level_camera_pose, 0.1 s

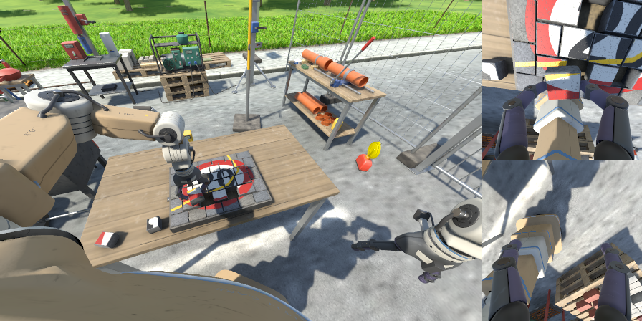R 379 480 91, 0 100 0, 88 0 -47, 126, tips 0 -74 146, 0 74 147. L -185 558 339, -1 100 0, 88 1 47, 49, tips 0 36 146, 0 -30 146. Base. Camera 1486, 0 73 68, 100 0 0
R595620273500600500588500453126t500500500i500500500 L454640335499600500588501547049t500500500i500500500 B500500500

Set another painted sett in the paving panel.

L461642338500600500595500532034t500485497i500522494
